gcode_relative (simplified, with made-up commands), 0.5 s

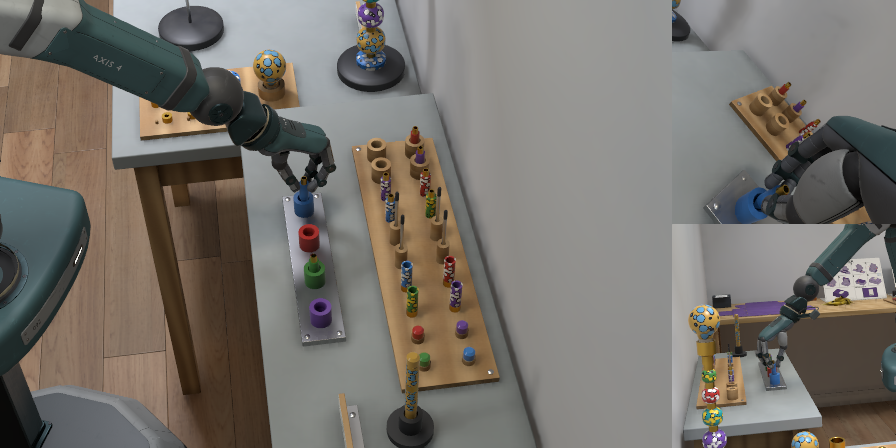R 451 272 60, 0 0 -100, 84 55 0, 5, tips 15 36 124, 23 55 125, 7 58 126. Base. Camera 835 -831 1210, -20 65 -73, 96 27 -2

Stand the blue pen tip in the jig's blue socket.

G91 G1 X-1.5 Y-0.2 Z-14.7 A-0.2 B0.0 C-0.1 S0.0
